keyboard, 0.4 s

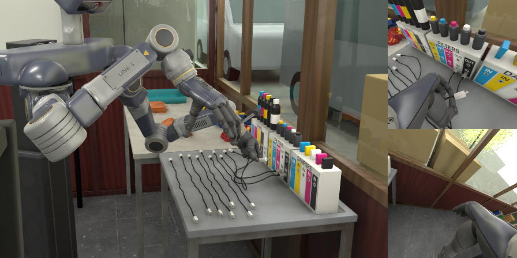R 39 297 984, 0 100 0, 95 0 -32, 96, tips 15 -12 123, 21 106 124, 4 106 125, -13 107 122, -28 104 102. L 243 589 1586, 31 85 -43, -41 -28 -87, 0, tips 17 -38 105, 19 -52 107, 7 -45 63, -10 -43 56, -22 -42 51. Base. Camera 692, 0 28 96, 100 0 0

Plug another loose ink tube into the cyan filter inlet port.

L> d7 f28 w105 k7 q25 j4 thumb -2 10 10 index -3 -8 9 middle 0 -1 -1 ring 0 -1 -1 little -1 -1 -1
